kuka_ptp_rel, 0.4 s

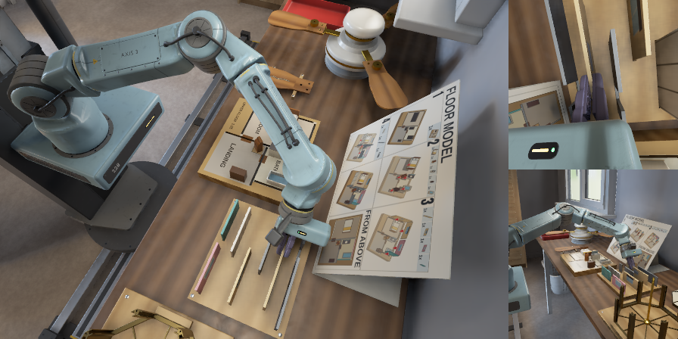R joints -28 72 -63 73 9 62 -124, 695 -114 63, 1 -60 -80, -100 0 -1, 4. Torso joints 447. Base. Camera 694 -287 688, -18 47 -87, 93 36 0

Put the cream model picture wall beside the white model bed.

PTP_REL {A1 -3.19, A2 -3.95, A3 -2.78, A4 1.73, A5 -2.40, A6 3.22, A7 -2.75}
GRIP(0.0)
SET_torso({t1 1.7})
